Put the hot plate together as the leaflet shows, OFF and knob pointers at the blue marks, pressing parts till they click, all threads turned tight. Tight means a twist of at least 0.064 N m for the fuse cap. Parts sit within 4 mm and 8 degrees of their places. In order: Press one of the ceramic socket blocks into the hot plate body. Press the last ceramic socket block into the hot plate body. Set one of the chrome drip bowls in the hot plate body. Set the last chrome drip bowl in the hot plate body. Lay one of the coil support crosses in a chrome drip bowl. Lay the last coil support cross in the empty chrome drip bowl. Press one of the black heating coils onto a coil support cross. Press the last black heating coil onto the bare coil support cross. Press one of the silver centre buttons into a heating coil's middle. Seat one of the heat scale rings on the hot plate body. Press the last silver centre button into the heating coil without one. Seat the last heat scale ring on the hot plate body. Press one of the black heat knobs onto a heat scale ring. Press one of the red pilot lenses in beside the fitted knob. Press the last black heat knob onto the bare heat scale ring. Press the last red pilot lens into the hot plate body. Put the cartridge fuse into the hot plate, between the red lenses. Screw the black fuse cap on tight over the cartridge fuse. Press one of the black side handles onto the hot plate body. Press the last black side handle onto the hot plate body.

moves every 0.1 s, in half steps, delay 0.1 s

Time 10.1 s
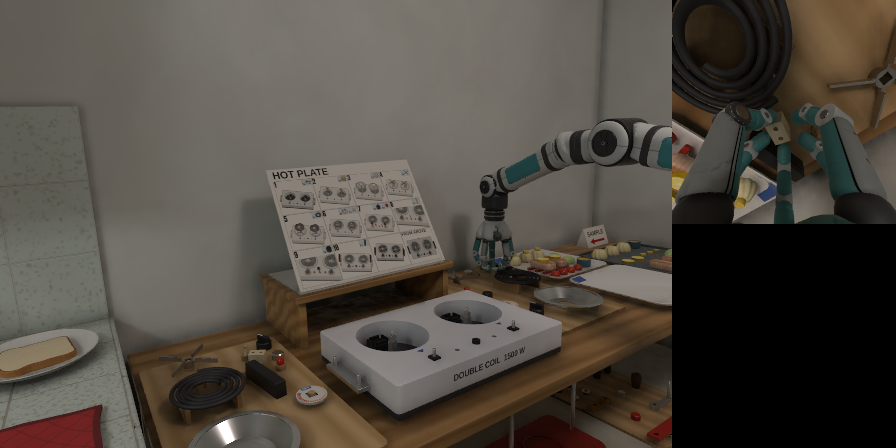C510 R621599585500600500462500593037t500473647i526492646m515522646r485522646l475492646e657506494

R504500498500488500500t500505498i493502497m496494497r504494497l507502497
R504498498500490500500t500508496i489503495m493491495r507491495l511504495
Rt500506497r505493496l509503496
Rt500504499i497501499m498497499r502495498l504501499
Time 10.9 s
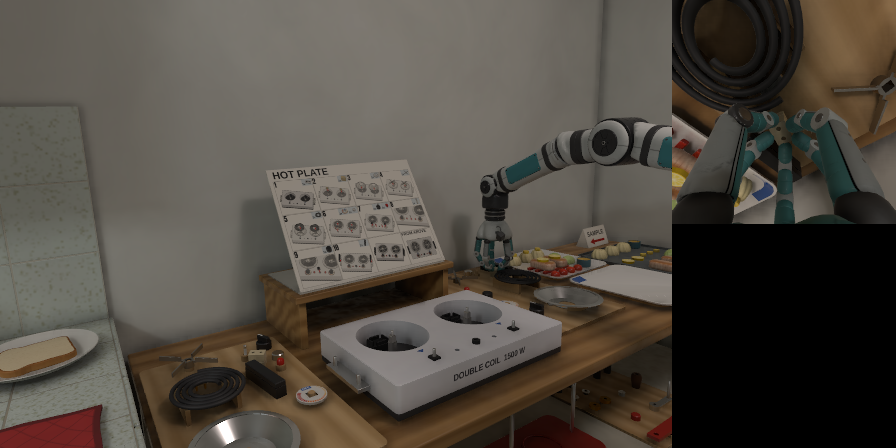C510 R621599584500600500457500590026t500477646i517495643m511514643r488519645l480494645e657506494

hold
R503476499i499500499m499499499
R500450496500498500500r501493497
R493424484502488501500t500505498l505501498
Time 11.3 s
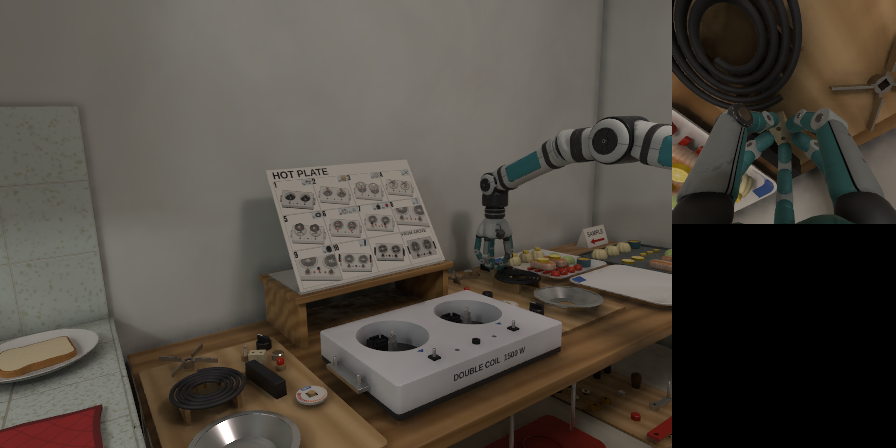C510 R621594584500600500456500590026t500477645i516495642m510514643r488519645l480494645e657502493

R484412468503474502500m499499499r501492497
R468426440505464503500i499501500m499498499
R453454414508458502500r502491496l506501497
R447476404508454502500t500506497i498501499
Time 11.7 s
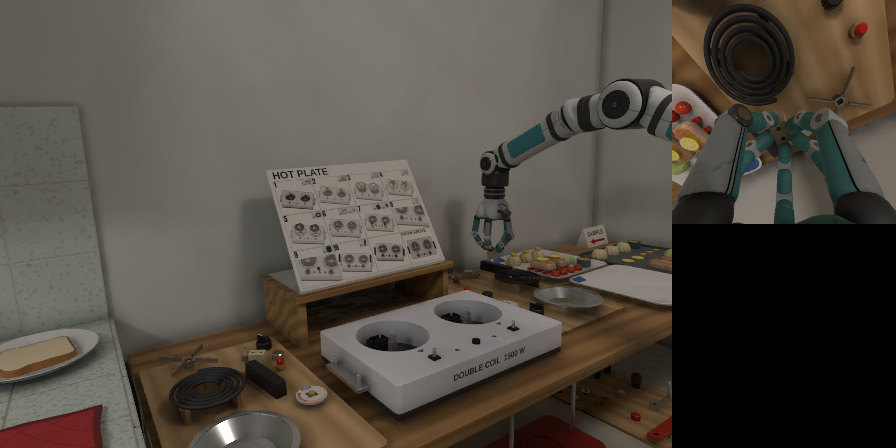C510 R614580572498600505435495576025t500477646i515495642m510513642r488518645l480493645e656481483

R444486402508448502500m499499499l507502497
R444490402509444501500l506502497
R446490401512442500500
R446490401513440498500
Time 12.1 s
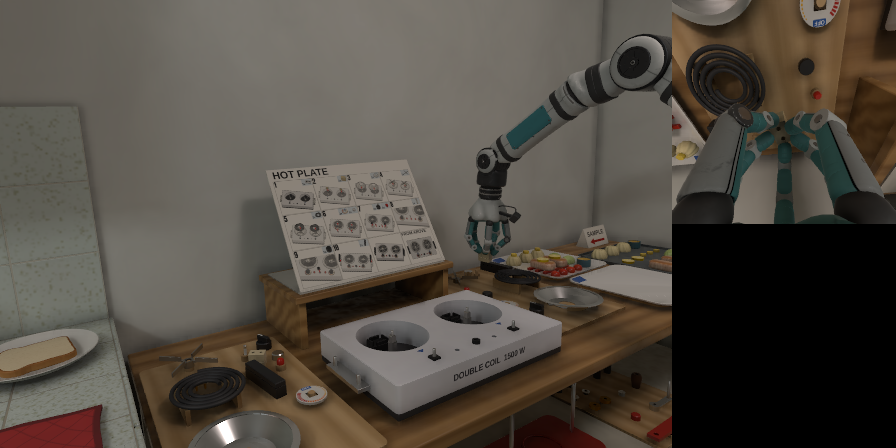C510 R600577548493599512407489536025t500477645i514496641m510512642r488518645l481493645e653465468

R445490400513440498500
R445490400514440496500
R446490401515438495500
R445490403515440495500
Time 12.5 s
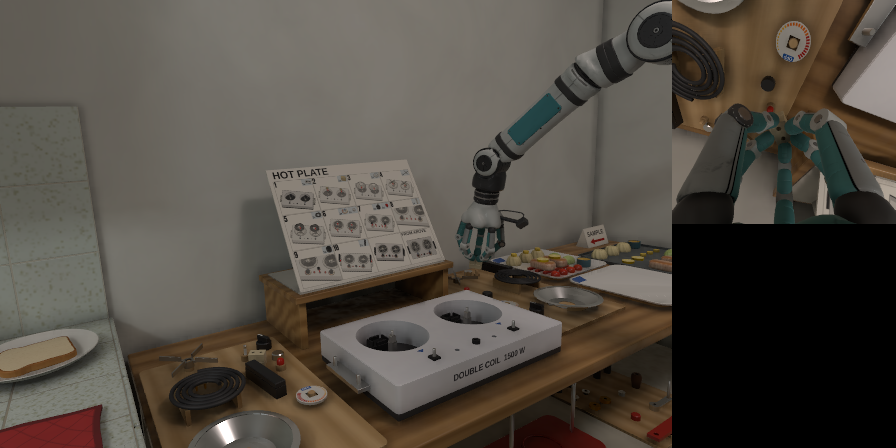C510 R588576529490598519401491494025t500477645i514496641m510512642r488518645l481493645e651456455

R445490403515442495500
R446490401516444493500
R446490401514448492500
R445494403513454494500
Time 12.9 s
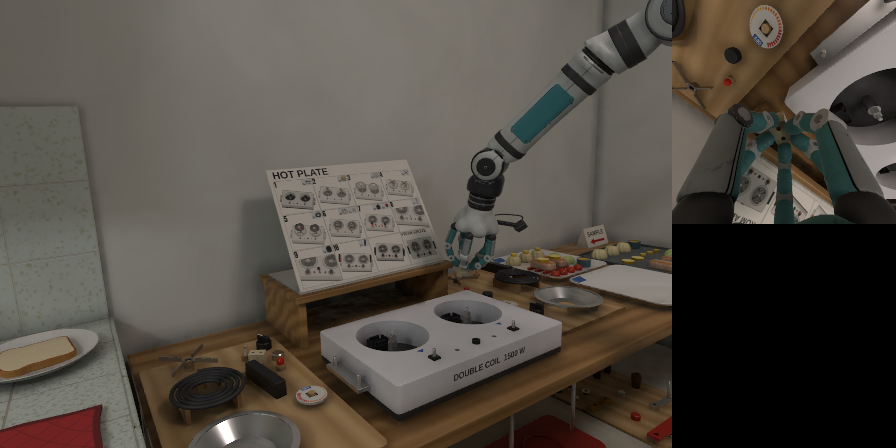C510 R574574504486596526415501448025t500477645i514496641m510512642r488518645l481493645e649451443

R448504407513458494500m499499499r501490496l506501497
R458526422510464494500
R471546443507474495500
R485552470505484496500
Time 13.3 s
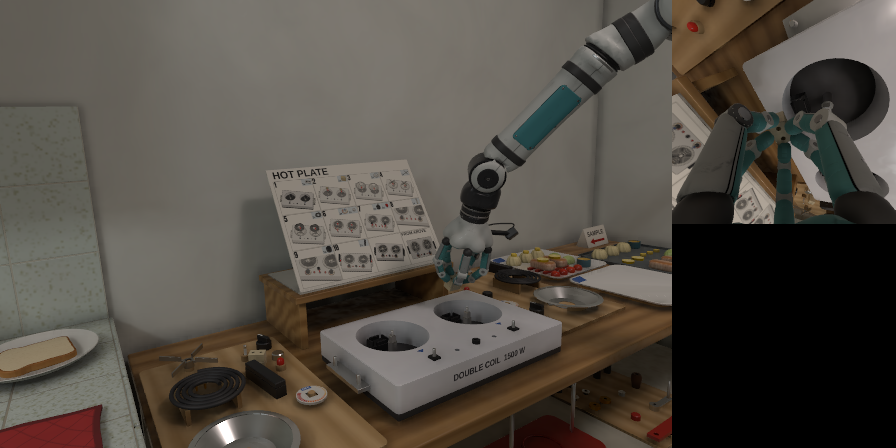C510 R565580490483594529429509430024t500477645i514496641m510512642r487518645l481493645e643453437

R495544488503490499500
R502530497
R504518498
R503508499
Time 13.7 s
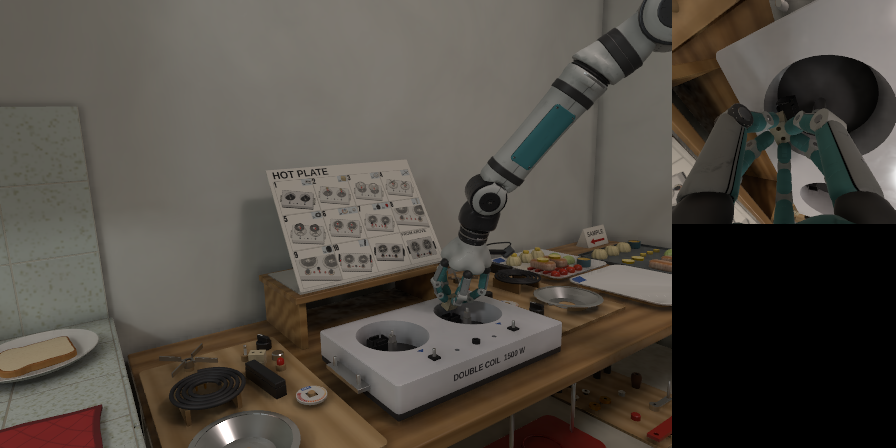C510 R565588488483594529432510427024t500477645i514496641m510512642r487518645l481493645e639456438

hold
hold
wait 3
R504496500
hold
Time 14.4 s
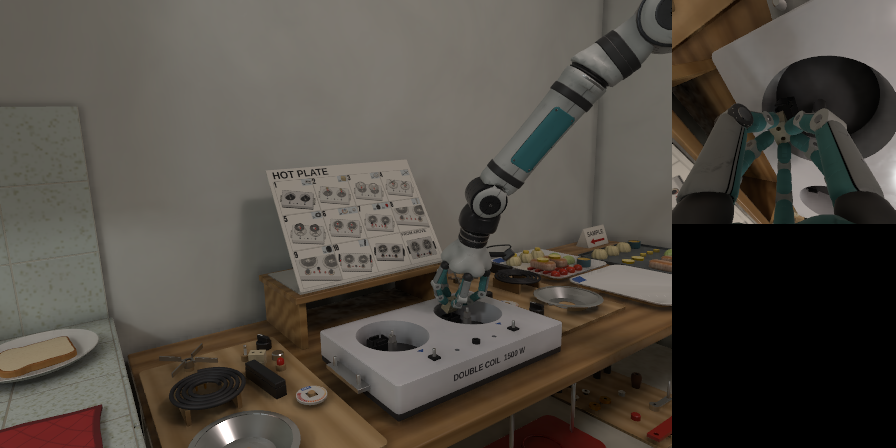C510 R565588489483594529432510427024t500477645i514496641m510512642r487518645l481493645e639456438

hold
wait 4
R502500501497502498500
R503502502488506497500t501506497m500499500l505502498
R504504500485506498500
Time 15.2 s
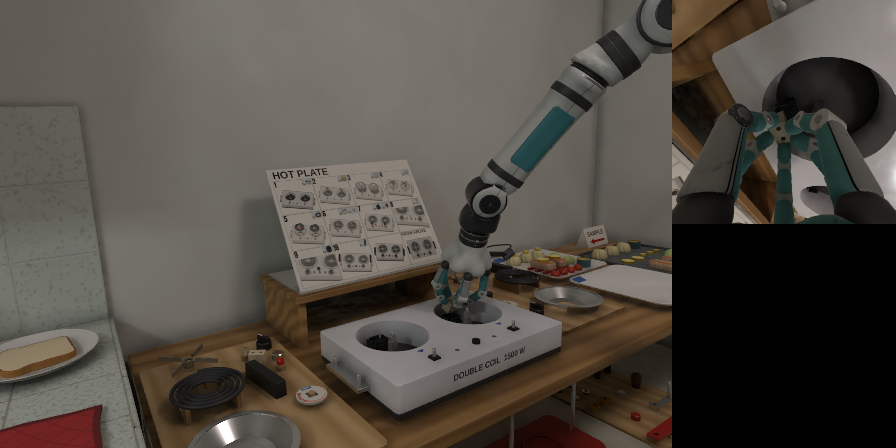C510 R565588489484595527431509428024t500477645i514496641m510512642r487518645l481493645e639456439

R503504499
R503506499
R504508498
R503508499
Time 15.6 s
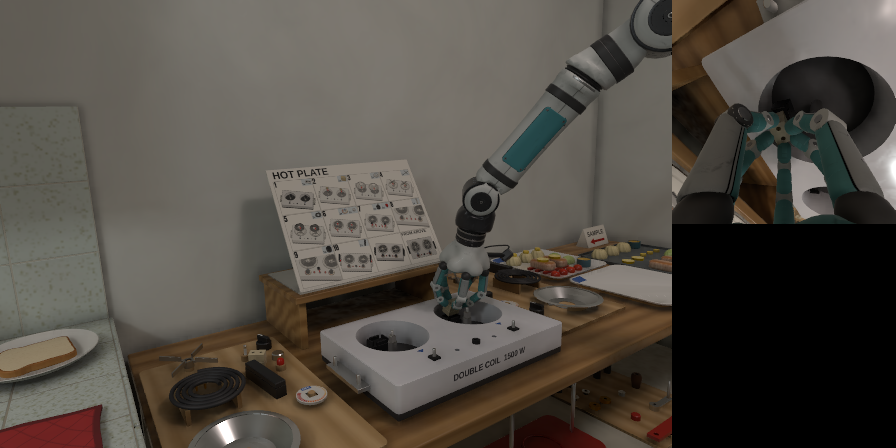C510 R565590489485596523430506429024t500477645i514496641m510512642r487518645l480493645e638458440

R501506498
R503504499
R503502499
hold
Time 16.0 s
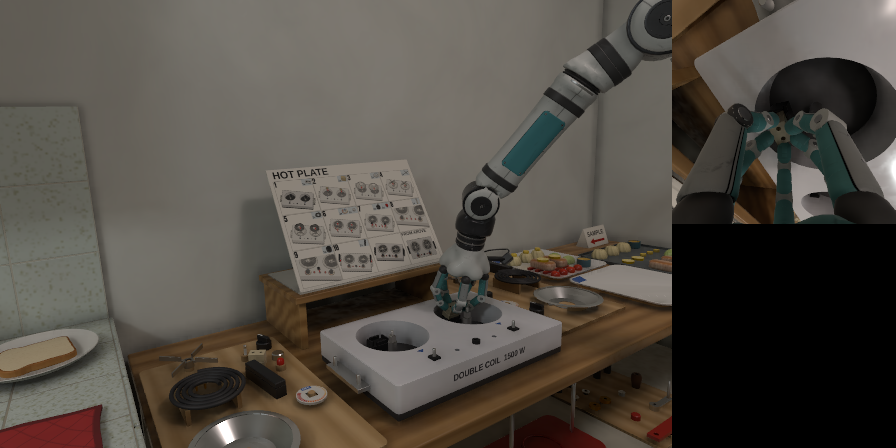C510 R565592489485596523430506429024t500477645i514496641m510512642r487518645l480493645e637458441

hold
Rt501505498m499500500r501493497l504501498
Rt500502499r500497499l501500499
Rt500499500i501500500m500501500r499500500l499500500
R503498499500502500500m501501500
Rt500499500i502499500r500501500l499500500
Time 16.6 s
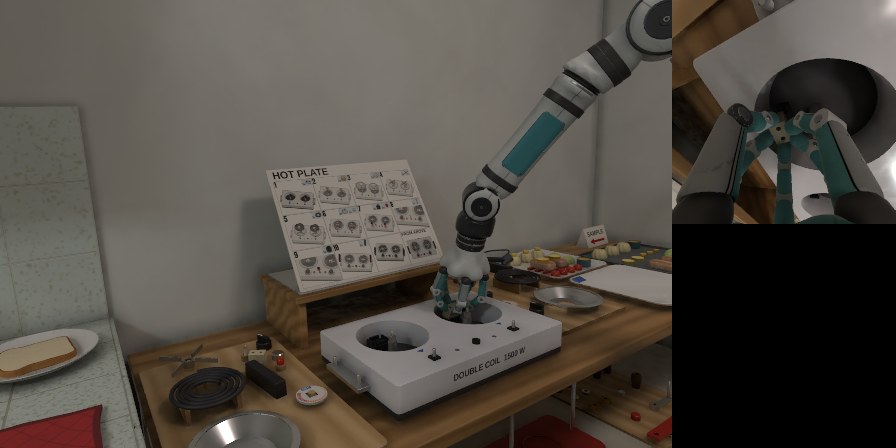C510 R565592489485596523430506429026t500476646i514496641m509512642r487519645l479493645e637458441

Rt500499500m502501500r499501500
R503496499t500498500i503499500m502502500r499502500l498499500
Rt500498500i503499501m502503501l497499500
Rt500498500i506498502m503506502r498502500l496499500
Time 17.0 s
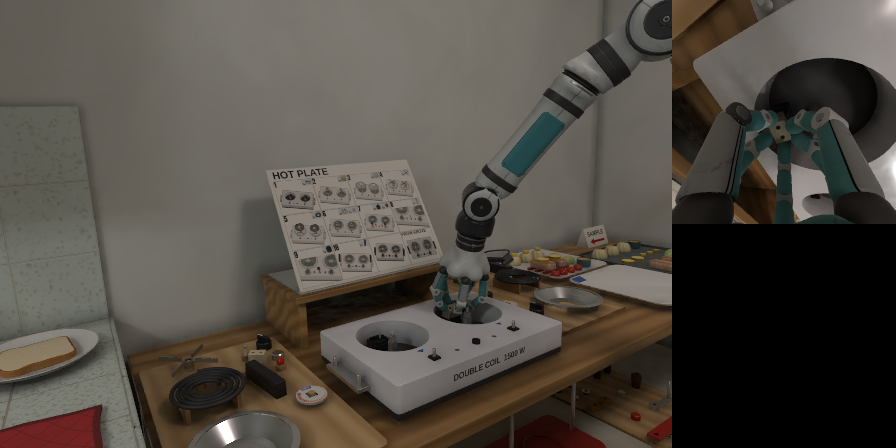C510 R565592489485596523429506430030t500474646i517495641m511513642r486520645l478493645e637458441

Rt500498501i508497504m504507504r498502501l496499501
Ri508497504m504507503r498502501l496499501
Ri506498503m503505503r498502501
Rt500499500
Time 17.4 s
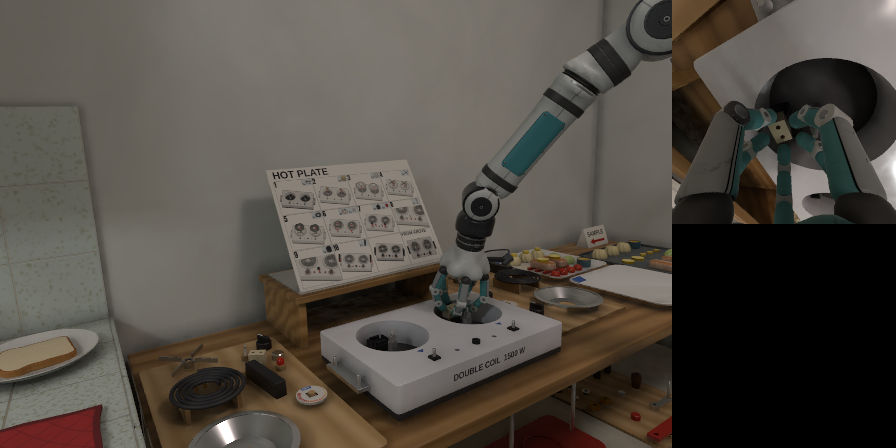C510 R565592489485596523429506430038t500472647i525492645m515521645r484522646l474491646e637458441

Ri502499501m501502501l499500501
hold
hold
Ri501500500
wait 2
R503492499
R502484501498500499500t500501500i499500500m499498500r501499500l502501500
R502484504489500491500t500505500i495501500m497496500r503496500l505502500
